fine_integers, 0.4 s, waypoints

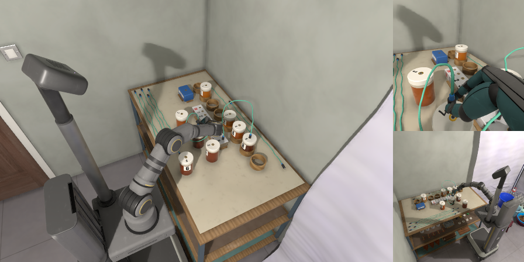R 515 362 183, -42 52 -75, 76 65 3, 3, tips 14 27 104, 14 47 106, 6 38 53. Base. Camera 68 -519 1187, 30 61 -73, 90 -44 0
51503,36247,18350,-10123,-22400,-4236,264,1363,2712,10444,1369,4696,10634,554,3776,5274,0,0,0

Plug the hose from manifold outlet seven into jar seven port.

52096,36754,17796,-10182,-22055,-4371,0,1466,4024,10040,1567,3206,10037,555,3761,5291,0,-18,0
